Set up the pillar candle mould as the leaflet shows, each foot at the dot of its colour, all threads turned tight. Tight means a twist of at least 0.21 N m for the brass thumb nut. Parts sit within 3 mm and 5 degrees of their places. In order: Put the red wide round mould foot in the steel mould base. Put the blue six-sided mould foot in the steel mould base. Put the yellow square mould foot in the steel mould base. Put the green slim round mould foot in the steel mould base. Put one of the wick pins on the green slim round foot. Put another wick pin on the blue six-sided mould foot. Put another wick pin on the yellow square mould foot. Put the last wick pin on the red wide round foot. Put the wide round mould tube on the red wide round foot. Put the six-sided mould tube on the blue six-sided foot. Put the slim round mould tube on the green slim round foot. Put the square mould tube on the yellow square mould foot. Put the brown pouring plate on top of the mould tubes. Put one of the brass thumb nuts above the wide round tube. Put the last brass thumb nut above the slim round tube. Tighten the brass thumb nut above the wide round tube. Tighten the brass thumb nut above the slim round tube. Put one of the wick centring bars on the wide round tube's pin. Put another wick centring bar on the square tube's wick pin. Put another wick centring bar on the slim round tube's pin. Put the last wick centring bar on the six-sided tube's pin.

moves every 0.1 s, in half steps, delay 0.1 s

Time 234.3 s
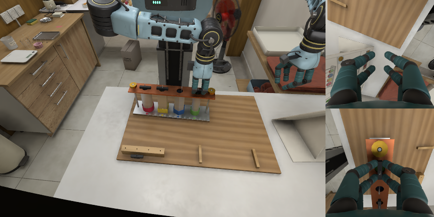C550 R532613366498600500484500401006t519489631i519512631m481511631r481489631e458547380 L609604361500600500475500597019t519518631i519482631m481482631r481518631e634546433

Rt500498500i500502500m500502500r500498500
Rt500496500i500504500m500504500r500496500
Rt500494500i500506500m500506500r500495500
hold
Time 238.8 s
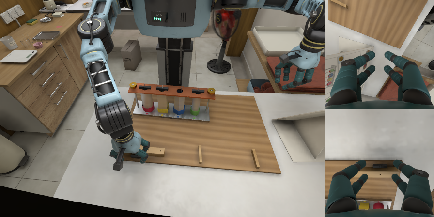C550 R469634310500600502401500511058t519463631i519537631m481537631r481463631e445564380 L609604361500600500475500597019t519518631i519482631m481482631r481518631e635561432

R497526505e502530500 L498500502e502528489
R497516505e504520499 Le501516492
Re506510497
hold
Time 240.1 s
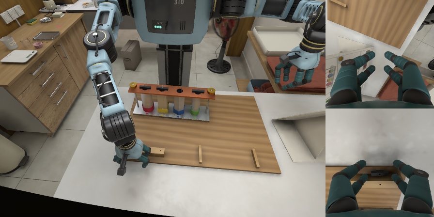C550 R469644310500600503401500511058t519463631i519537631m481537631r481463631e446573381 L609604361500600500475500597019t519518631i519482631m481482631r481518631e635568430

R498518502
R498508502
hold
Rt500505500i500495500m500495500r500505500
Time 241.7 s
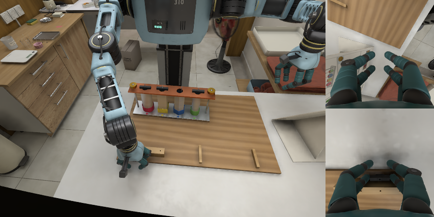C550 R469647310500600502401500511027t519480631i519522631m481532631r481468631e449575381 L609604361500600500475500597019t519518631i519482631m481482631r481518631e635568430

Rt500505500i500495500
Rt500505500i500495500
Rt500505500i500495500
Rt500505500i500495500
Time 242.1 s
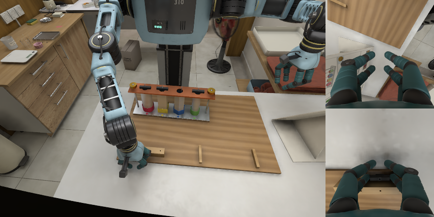C550 R469647310500600502401500511015t519486631i519517631m481532632r481468632e449575381 L609604361500600500475500597019t519518631i519482631m481482631r481518631e635568430

Rt500505500i500495500
Rt500505500i500495500
Rt500505500i500495500
Rt500504500i500495500
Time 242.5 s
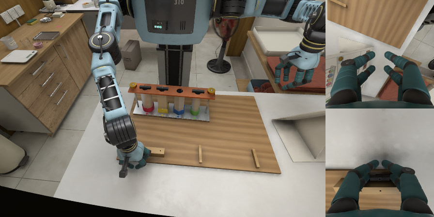C550 R469647310500600502401500511003t519492631i519511631m481532632r481468632e449575381 L609604361500600500475500597019t519518631i519482631m481482631r481518631e635568430

Ri500495500
Rt500503499i500496498m500494499r500506499
Rt500504498i500494497m500492498r500508498
Rt500501499i500498499m500499499r500501499
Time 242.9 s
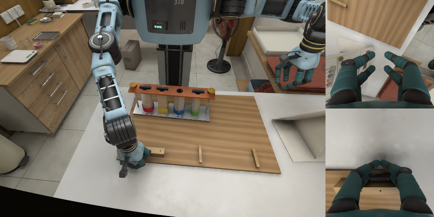C550 R469647310500600502401500511000t519494631i519508632m481531632r481469632e449575381 L609604361500600500475500597019t519518631i519482631m481482631r481518631e635568430

Rt500504499i500493498m500495499r500505499
Rt500504499
hold
hold
hold
Rt500503498i500494497
hold
Ri500495497
hold
hold
Rt500503499
Rt500502499
hold
hold
Ri500496498
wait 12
R499496504t500502498
R499486504
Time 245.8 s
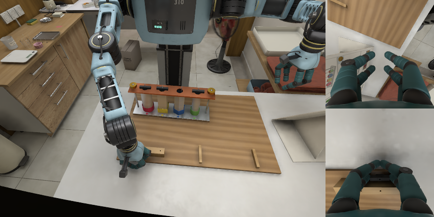C550 R469647310500600502401500511000t519494631i519507631m481530631r481470631e449575381 L609604361500600500475500597019t519518631i519482631m481482631r481518631e635568430

R499476504t500501499
R499468504i500497498
R499464504
R497466505
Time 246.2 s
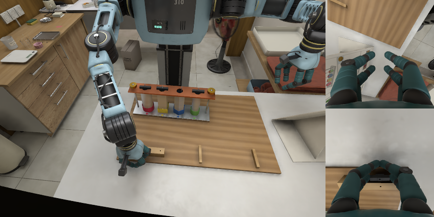C550 R469644310500600502401500511000t519494630i519507630m481530631r481470631e447573381 L609604361500600500475500597019t519518631i519482631m481482631r481518631e635568430

R499468504
R498478502
hold
Rt500502499
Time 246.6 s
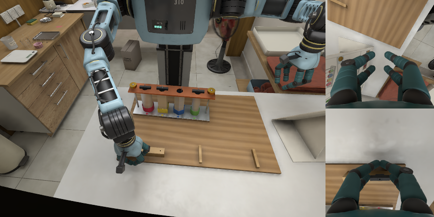C550 R469639310500600502401500511000t519494630i519507630m481530631r481470631e444571380 L609604361500600500475500597019t519518631i519482631m481482631r481518631e635568430

R499498504
hold
hold
hold
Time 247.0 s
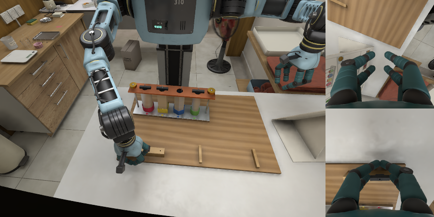C550 R469639310500600502401500511000t519494630i519507630m481530631r481470631e444571380 L609604361500600500475500597019t519518631i519482631m481482631r481518631e635568430

hold
hold
hold
hold
Ri500496499
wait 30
Ri500497498
hold
hold
Ri500497499
R501492506500496500500
R506474513500486500500
R514460524500470500500
R524456540500450498500
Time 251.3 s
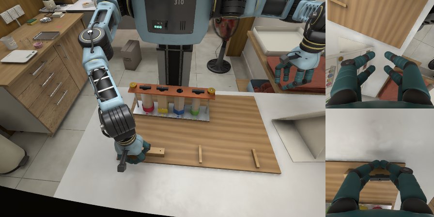C550 R470637311500600502400500506000t519494630i519507630m481530631r481470631e443570380 L609604361500600500475500597019t519518631i519482631m481482631r481518631e635568430

R534460553500432498500e449478509
R540466562500422498500e456480506
R542468564500420498500e465480506
R542468564500420498500
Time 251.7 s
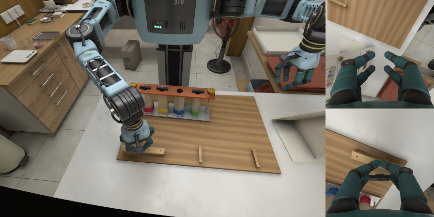C550 R476630319499600501405500468000t519494630i519507630m481530631r481470631e434567381 L609604361500600500475500597019t519518631i519482631m481482631r481518631e635568430

R542466564500418498500
R542466564500418498500
R542466562502418498500
R542466562502418500500
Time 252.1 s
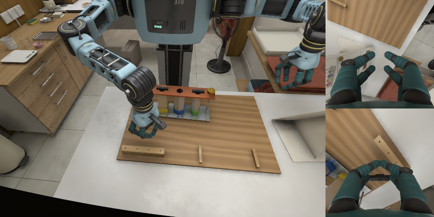C550 R484624330500600500431500427000t519494630i519507630m481530631r481470631e429564383 L609604361500600500475500597019t519518631i519482631m481482631r481518631e635568430

R543466561500418500500e496482501
R542468562500418500500e502478498
R542468564500420500500
R542466564502420500500
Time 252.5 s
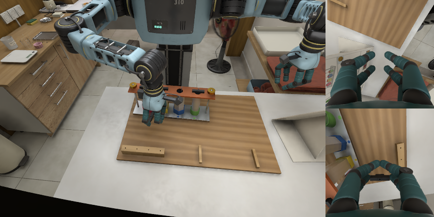C550 R491619340500600499473499404000t519494630i519507630m481530631r481470631e427561383 L609604361500600500475500597019t519518631i519482631m481482631r481518631e635568430

R542466564500418500500
R543466561500418500500
R542468562500418500500
R543468561500420500500
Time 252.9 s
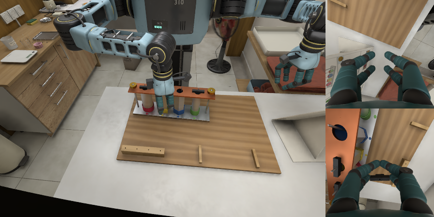C550 R499613350500600498522498402000t519494630i519507630m481530631r481470631e428559383 L609604361500600500475500597019t519518631i519482631m481482631r481518631e635568430

R542468562500420500500e521480494
R542468562500420502500 Le500496498
R542466562500420502500i500496498
R542466562500420502500
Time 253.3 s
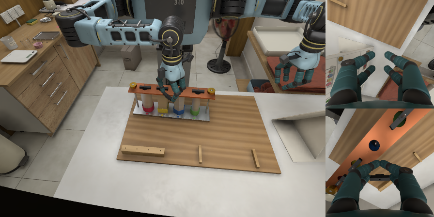C550 R506608361500600498565498424000t519494630i519507630m481530631r481470631e432556382 L609604361500600500475500597019t519518631i519482631m481482631r481518631e635568430

R542468562500420502500
R542468562500420502500i500496499
R537476556500426502500
R528496542500444500500
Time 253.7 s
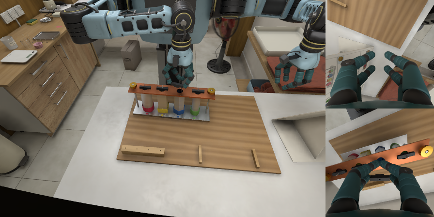C550 R514602371499600497593500463000t519494630i519507630m481530631r481470631e437553380 L609604361500600500475500597019t519518631i519482631m481482631r481518631e635568430

R517512527500466500500
R506516513
R501508506
hold
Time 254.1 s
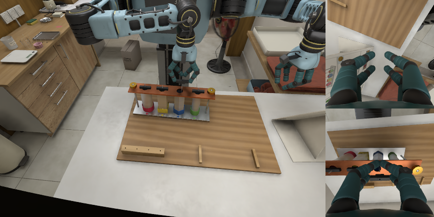C550 R517604375500600497598500483000t519494630i519507630m481530631r481470631e441554380 L609604361500600500475500597019t519518631i519482631m481482631r481518631e635568430

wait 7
Ri500497498
hold
hold
R498506502
R496512501i500497499
R496516501
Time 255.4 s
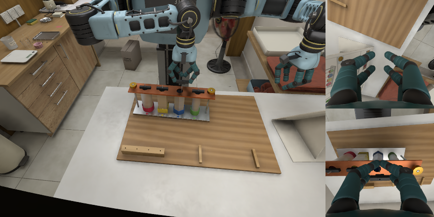C550 R517604375500600497598500482000t519494630i519507630m481530631r481470631e441554380 L609604361500600500475500597019t519518631i519482631m481482631r481518631e635568430

R496516501502500500500
R498518502
R498518502
R496518503
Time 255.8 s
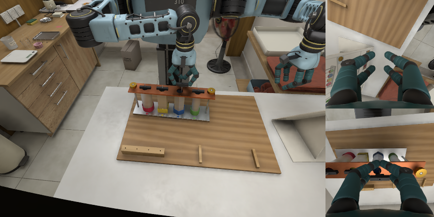C550 R517607375500600498598500482000t519494630i519507630m481530631r481470631e441555380 L609604361500600500475500597019t519518631i519482631m481482631r481518631e635568430

R494518503
R491516504
R488516502
R488516502
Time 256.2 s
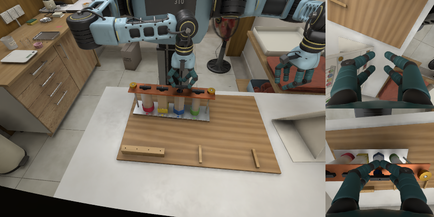C550 R516610375500600498598500482000t519494630i519507630m481530631r481470631e440557380 L609604361500600500475500597019t519518631i519482631m481482631r481518631e635568430

R492518503
hold
R498506502
Ri500496498
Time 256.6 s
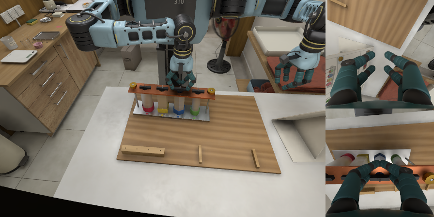C550 R515613375500600498598500482000t519494630i519507630m481530631r481470631e439559380 L609604361500600500475500597019t519518631i519482631m481482631r481518631e635568430

Ri500496498
Ri500496498
Ri500496499
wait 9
Ri500497498
Rt500494501i500505500m500497499r500503499
Rt500480502i500519502m500501500r500499500
Rt500473501i500528501m500504500r500496500
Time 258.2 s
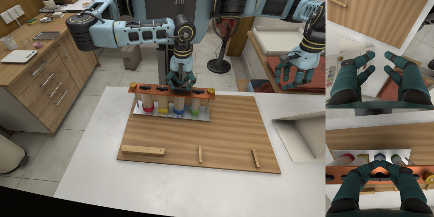C550 R515613375500600498598500482000t519493630i519507630m481530631r481470631e439559380 L609604361500600500475500597019t519518631i519482631m481482631r481518631e635568430

Rt500476500i500525500m500504500r500496500
Rm500504500r500496500
Rt500495499i500507499m500502500r500498500
Ri500502500
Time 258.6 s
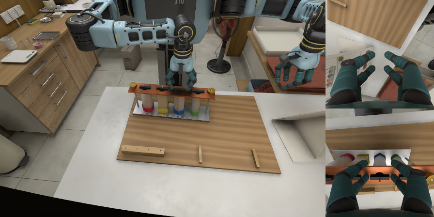C550 R515613375500600498598500482053t519465631i519534631m481534631r481466631e439559380 L609604361500600500475500597019t519518631i519482631m481482631r481518631e635568430

hold
hold
Rt500501500i500499500
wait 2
R498474502
R494450503t500498500i500502500m500502500r500498500
R472432505
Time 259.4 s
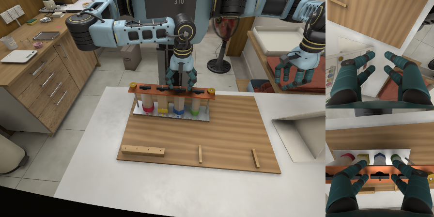C550 R515611375500600498598500482054t519465631i519535631m481535631r481465631e439558380 L609604361500600500475500597019t519518631i519482631m481482631r481518631e635568430

R443432508
R408452510
R382474513e393490537
R366492514
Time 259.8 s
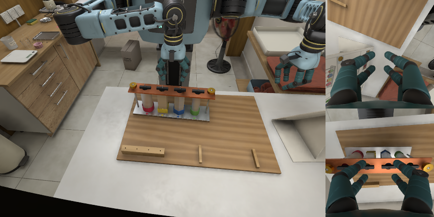C550 R505601376501600498598499482058t519463631i519537631m481536631r481464631e431554382 L609604361500600500475500597019t519518631i519482631m481482631r481518631e635568430

R362498515
R363498516502500502500
R365498516
R363500516
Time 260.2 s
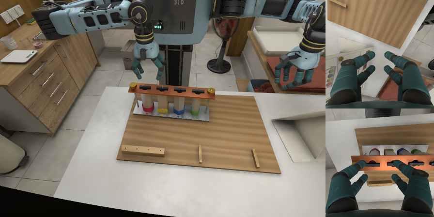C550 R482600378501600498598498483058t519463631i519537631m481536631r481464631e410555392 L609604361500600500475500597019t519518631i519482631m481482631r481518631e635568430

R363500516
R363500516e414500623
R363500516
R362500515
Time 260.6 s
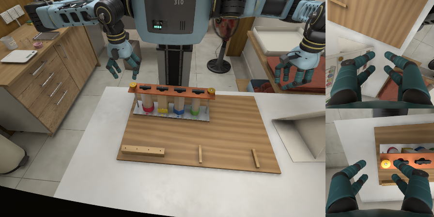C550 R459600380501600498598499483058t519463631i519537631m481536631r481464631e392557412 L609604361500600500475500597019t519518631i519482631m481482631r481518631e635568430

R362500515502500502500
R362498515
R365500516
R371500515
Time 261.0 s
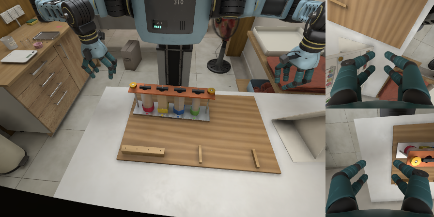C550 R436600383502600499598498483058t519463631i519537631m481536631r481464631e383557435 L609604361500600500475500597019t519518631i519482631m481482631r481518631e635568430

R383504515
R413514512
R445524508
R474522505
